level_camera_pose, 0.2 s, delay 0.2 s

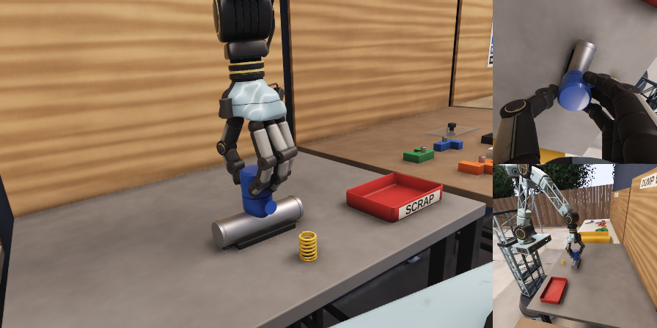R -2 212 599, 0 100 1, 75 0 -66, 55, tips 0 -41 176, 30 22 179, 0 37 178, -30 20 178. Camera 329, -3 30 95, 100 9 0
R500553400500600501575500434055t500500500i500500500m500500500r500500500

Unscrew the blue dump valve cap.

R499553400500600500600500505035t500533489i500483493m500481496r500489495
